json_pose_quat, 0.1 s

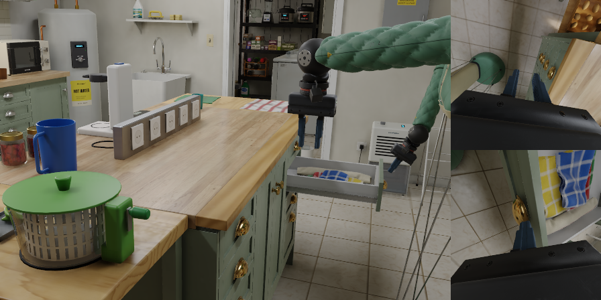R 276 -520 727, 47 2 -88, 88 3 47, 0. L 509 573 1111, 0 0 -100, 100 0 0, 28. Base. Camera 348 1647 1400, 32 -90 -28, -94 -34 2
{"right": {"position": [0.276, -0.520, 0.727], "rotation": [0.167, 0.675, 0.698, 0.174], "gripper": 0.000}, "left": {"position": [0.509, 0.573, 1.111], "rotation": [0.000, -0.706, -0.708, 0.001], "gripper": 0.028}, "base": [0.000, 0.000, 0.000]}

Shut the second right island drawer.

{"right": {"position": [0.281, -0.519, 0.718], "rotation": [0.173, 0.673, 0.696, 0.180]}}
